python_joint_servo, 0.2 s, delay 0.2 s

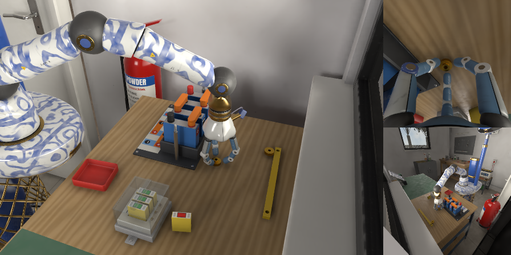R joints -8 57 9 61 -9 62 77, 653 131 24, 1 1 -100, 49 -87 0, 32, tips 0 -24 147, 21 12 146, -21 12 146. Torso joints 482. Base. Camera 825 -586 692, -26 75 -61, 94 33 0
arm.servo_j([-0.136, 0.999, 0.161, 1.066, -0.149, 1.077, 1.350])
arm.gripper.move(0.032)
arm.move_thumb(0.000, -0.024, 0.147)
arm.move_index(0.021, 0.012, 0.146)
arm.move_middle(-0.021, 0.012, 0.146)
torso.move(0.482)
base.move(0.000, 0.000, 0.000)

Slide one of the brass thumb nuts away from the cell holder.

arm.servo_j([-0.136, 0.994, 0.159, 1.094, -0.148, 1.054, 1.353])
arm.gripper.move(0.034)
arm.move_thumb(0.000, -0.025, 0.147)
arm.move_middle(-0.021, 0.013, 0.146)
